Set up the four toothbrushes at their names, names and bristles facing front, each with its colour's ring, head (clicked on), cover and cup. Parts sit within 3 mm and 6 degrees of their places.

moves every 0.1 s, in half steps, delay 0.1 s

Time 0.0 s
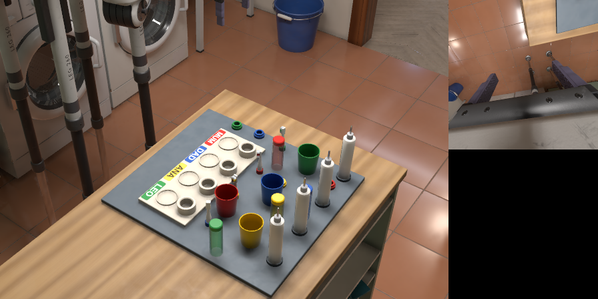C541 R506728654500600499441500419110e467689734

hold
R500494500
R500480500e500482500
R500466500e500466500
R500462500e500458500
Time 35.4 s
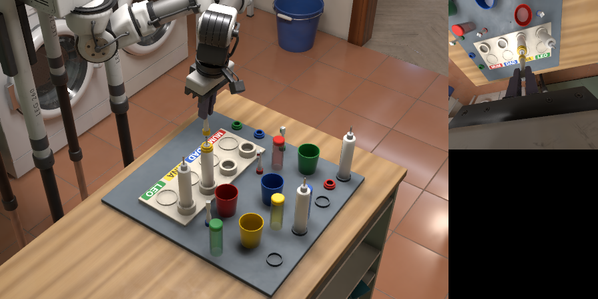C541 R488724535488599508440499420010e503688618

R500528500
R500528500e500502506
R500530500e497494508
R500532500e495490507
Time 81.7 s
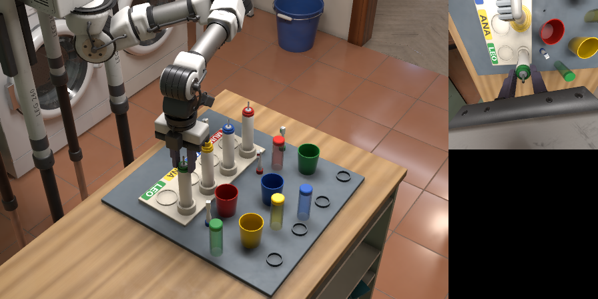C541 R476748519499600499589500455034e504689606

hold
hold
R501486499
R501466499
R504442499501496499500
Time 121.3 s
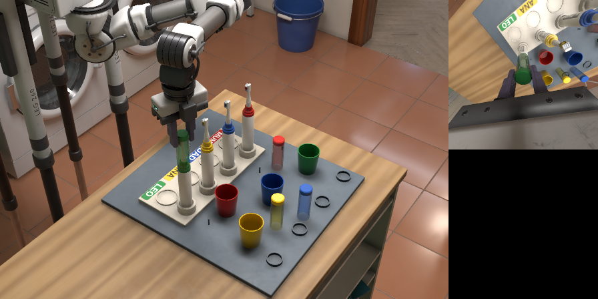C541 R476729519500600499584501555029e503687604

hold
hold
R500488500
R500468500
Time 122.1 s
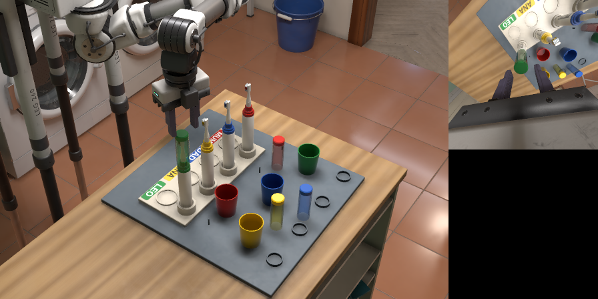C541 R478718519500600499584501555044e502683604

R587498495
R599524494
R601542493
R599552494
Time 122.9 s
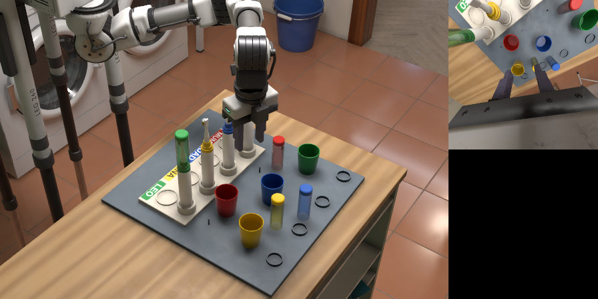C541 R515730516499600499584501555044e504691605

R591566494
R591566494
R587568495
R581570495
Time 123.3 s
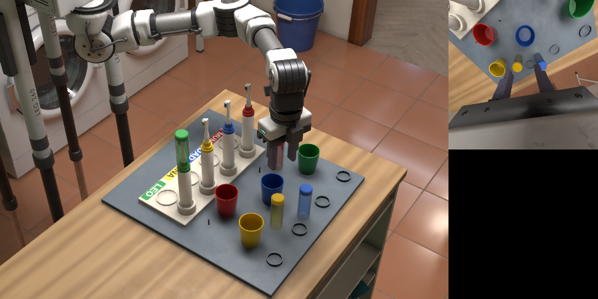C541 R533744515499600499584501555044e506698602

R568566495
R547558495
R526540496
hold
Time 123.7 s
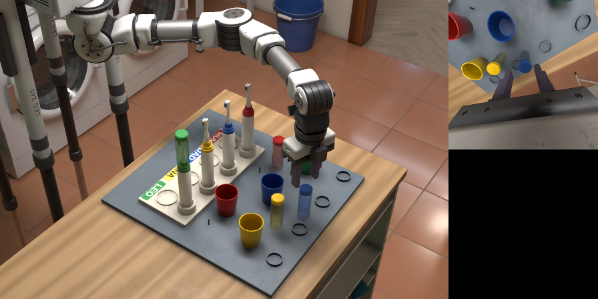C541 R545756514499600499584501555044e507705597

hold
R500498500
hold
hold
hold
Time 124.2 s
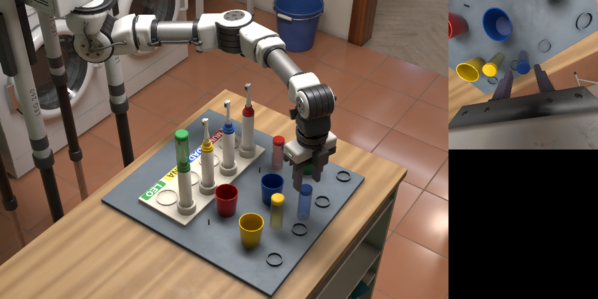C541 R546758514500600499584501555044e507706596

R500520500
R500540500
R500548500
R500540500
R500522500
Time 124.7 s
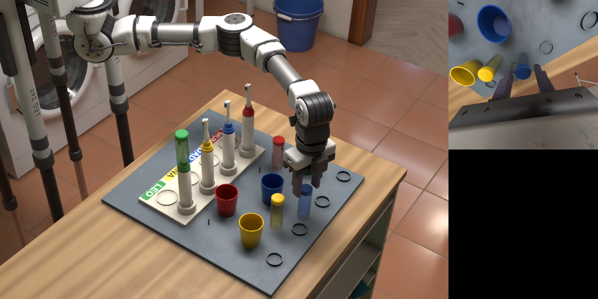C541 R546764514500600499584501555044e507709597

hold
hold
R499500499500500500482
hold
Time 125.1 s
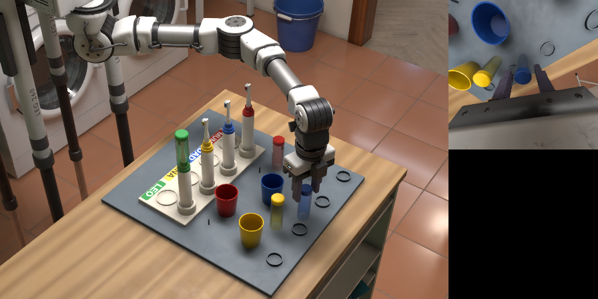C541 R546766514500600499584501555044e507711597

hold
hold
R499498501
R497480503
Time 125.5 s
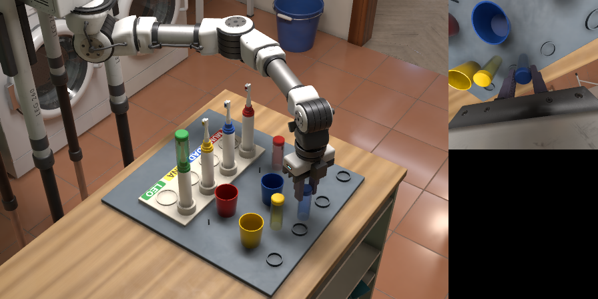C541 R546766514500600499584501555029e507711597

R494456505
R484430515e501472516
R470416527
R458412537
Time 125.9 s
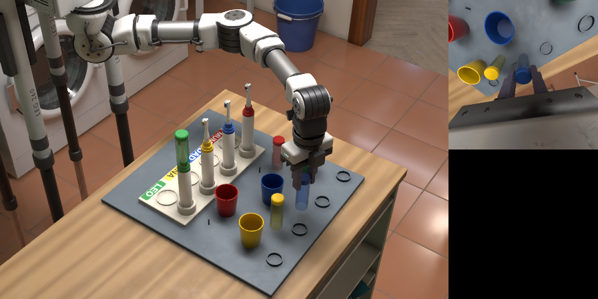C541 R544757516500600499584501555029e507707599

R452412543
R447416545
R445416547
R445418547
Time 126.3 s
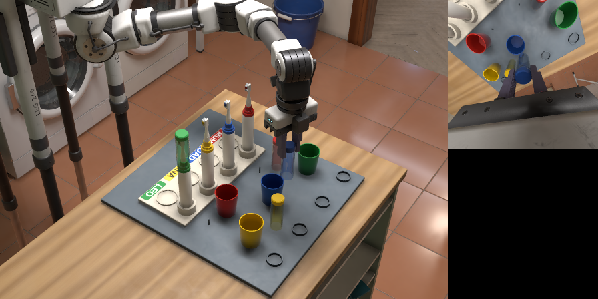C541 R534739525500600498584501555029e506699609

R445418547
R444418548
R444418548
R442420549
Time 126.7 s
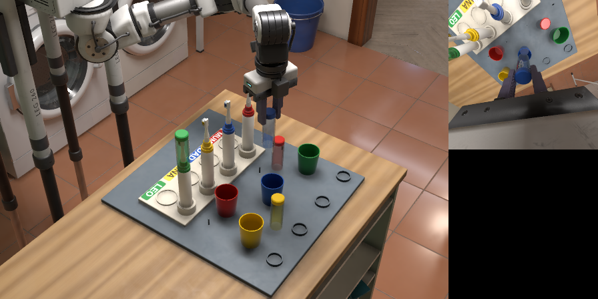C541 R524725533501600498584500555029e504690619

R442422549
R439424549
R438430550e479474540
R442448549
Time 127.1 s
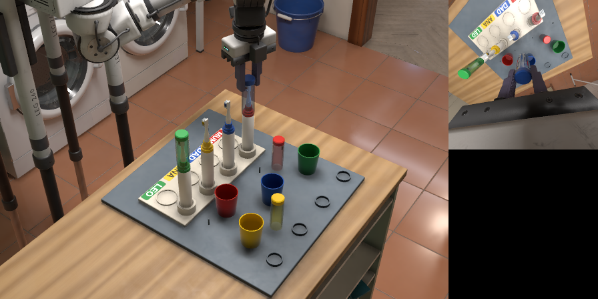C541 R511707544501600499584500555029e499682627

R450470543
R466502531
R481522517
R493522507
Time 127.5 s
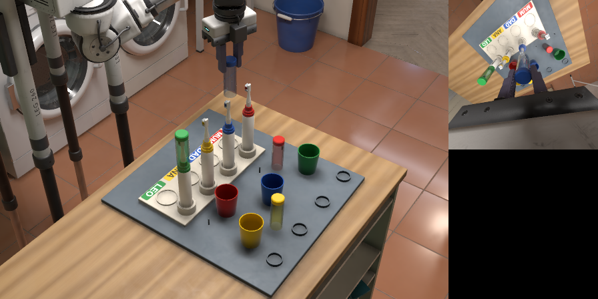C541 R502703552500600499584500555029e496680635

hold
hold
hold
R501526499
R500552497
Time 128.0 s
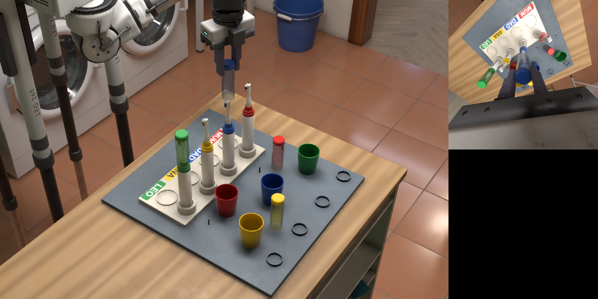C541 R501705552500600499584501555029e496681636

R499572499e498512518
R500576500e492504524
R501572501e496510520
R500564500
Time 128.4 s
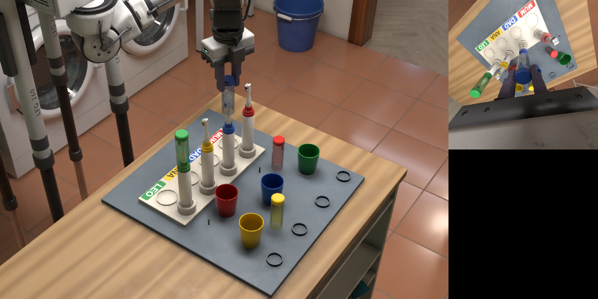C541 R501718552500600499584500555029e496684639

R500548500
R500534500
R500514500
hold
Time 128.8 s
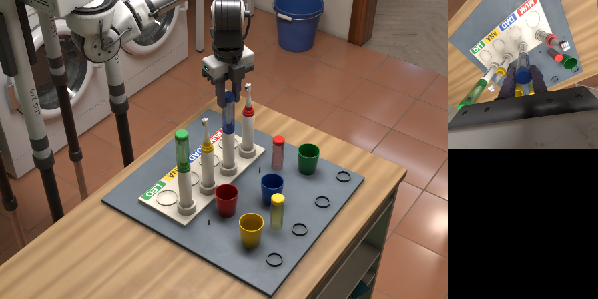C541 R501728552500600499584501555029e497688641

hold
R500502500500500500515
hold
hold
hold
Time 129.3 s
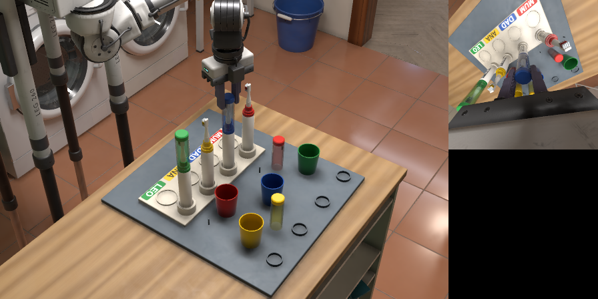C541 R501728552500600499584500555029e497688641

hold
hold
R500496500
R500478500
R501456501
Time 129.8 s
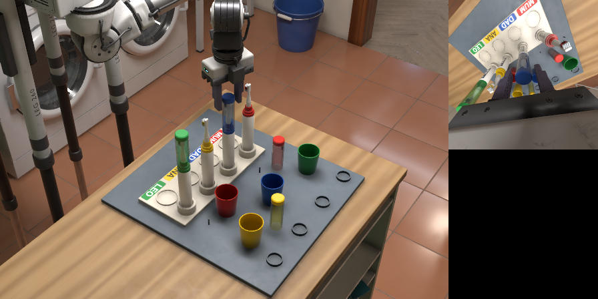C541 R501729552500600499584501555044e497688641

R507434502
R515426502500502500500
R535448506500504500500
R555482510501506501500
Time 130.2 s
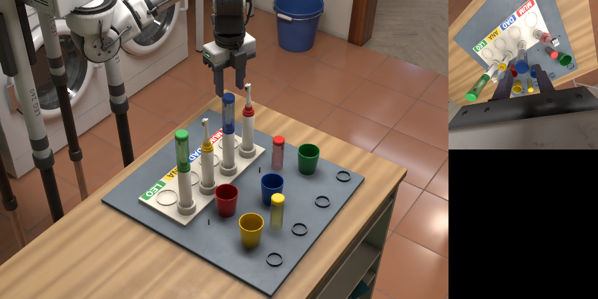C541 R503717552500600499584501554044e495683640

R571524514501508501500
R580554514500510500500
R580578514499510499500e508534512
R574588514500510500500e504526513
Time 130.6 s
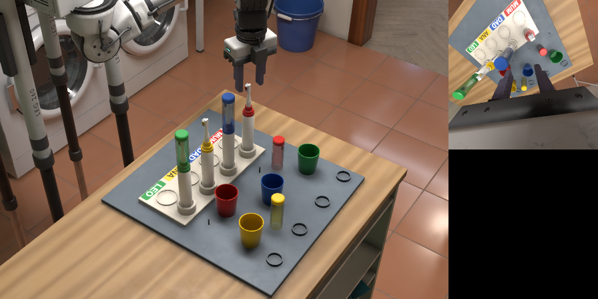C541 R516719555499600499587501550044e497687640

R563596513500510500500e507530507
R553602511500510500500
R541606509500510497500
R529604506500508497500
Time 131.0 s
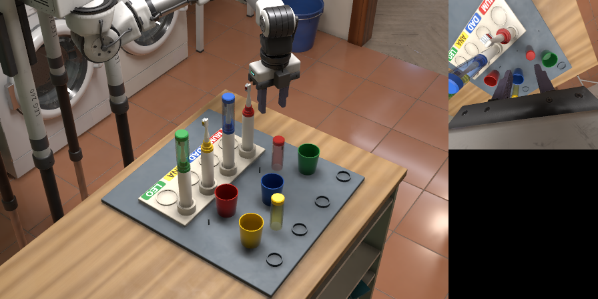C541 R528735557499600499590501544044e498694642

R515586502499506499500
R506564500
R501536501
R500514500
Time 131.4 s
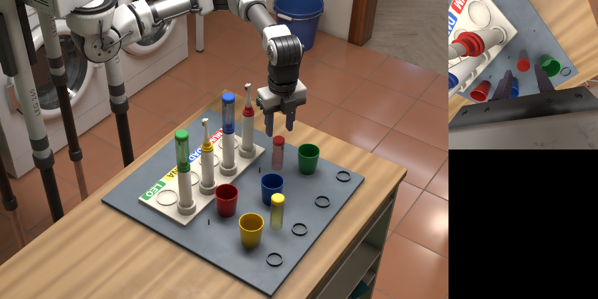C541 R533756558499600499592501540044e500703643

hold
hold
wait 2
R500498500
hold
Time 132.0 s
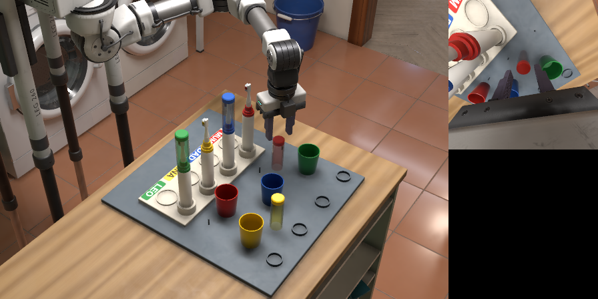C541 R533758558500600498592501540044e500703643

hold
hold
R500520500
R500540500
R500548500
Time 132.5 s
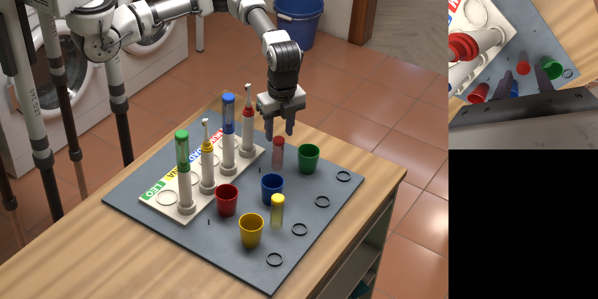C541 R533760558500600499592501540044e500704643

R501540499
R500522500
hold
R500500500
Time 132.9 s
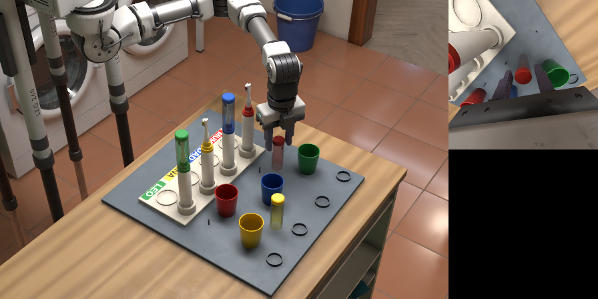C541 R533766558500600499592501540044e500708643

hold
hold
R500500500500500500482
hold
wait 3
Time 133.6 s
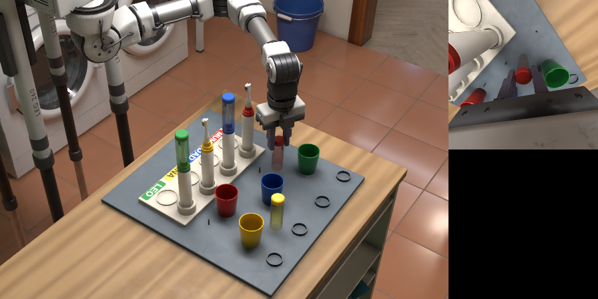C541 R533766558500600499592501540029e500708643

hold
R500488500
R500466500
R500436500500504500500
R499412501500506500500
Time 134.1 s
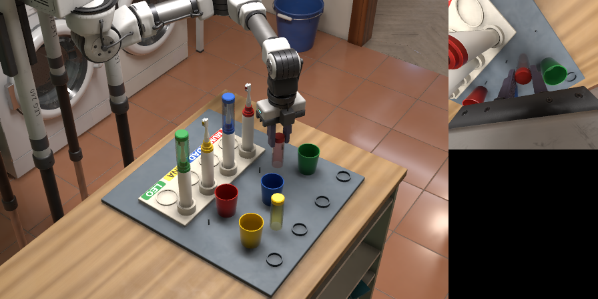C541 R533762558500600498592501540029e500706643

R499394501500510500500
R497388503501514501500
R493388504501516501500
R491388505500518500500
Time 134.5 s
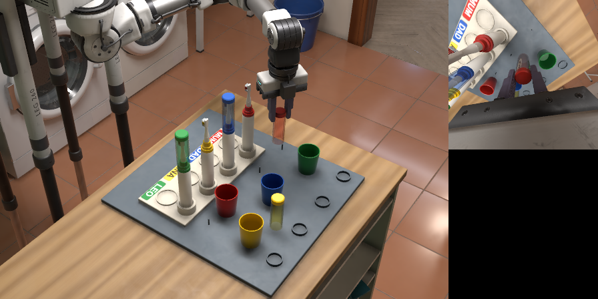C541 R533741558499600499595501532029e499697642

R488388508500518500500e489456494
R482390510500518500500e488458495
R477394513500516500500
R468396518500516500500
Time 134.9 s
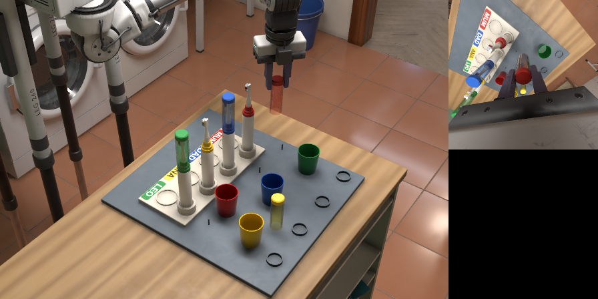C541 R530719560500600498598501520029e496687641

R458402525500516500500
R446416530500516500500
R444444531501514501500
R450480528
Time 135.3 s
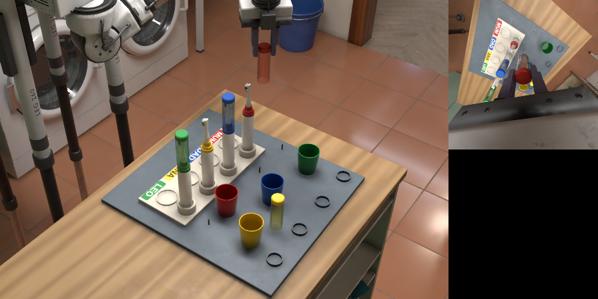C541 R520700565500600498600500509029e492679643

R465514521501504501500
R480538510
R493540504500502500500
hold
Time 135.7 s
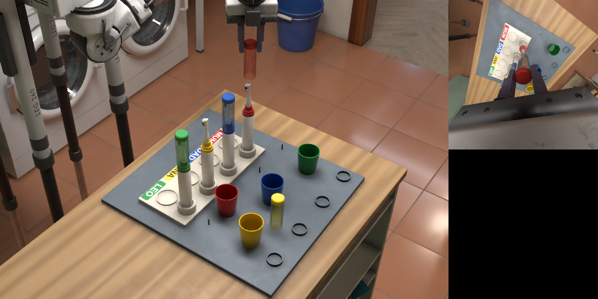C541 R514703569500600499600500506029e489679649

R500506500
hold
hold
R500524500
R500552500
